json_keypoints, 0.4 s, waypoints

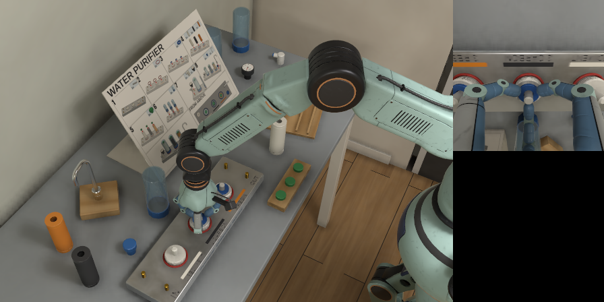R 528 253 52, -1 1 -100, 51 86 0, 29, tips 0 -22 132, 20 12 132, -19 12 132. Base. Camera 83 899 1189, 33 -58 -75, -87 -49 0
{"arm": {"points": [529.1, 251.8, 171.7, 515.2, 231.7, 51.7, 540.1, 273.6, 51.7], "thumb": [0.0, -21.9, 131.9], "index": [19.5, 11.6, 132.4], "middle": [-19.3, 11.7, 132.3]}, "base": [0.0, 0.0, 0.000]}

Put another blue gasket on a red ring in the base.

{"arm": {"points": [529.0, 251.8, 171.7, 513.7, 229.3, 51.7, 541.4, 276.1, 51.8], "thumb": [0.0, -25.9, 131.9], "index": [22.4, 13.9, 132.6], "middle": [-22.4, 13.6, 132.5]}, "base": [-0.2, -0.2, 0.000]}
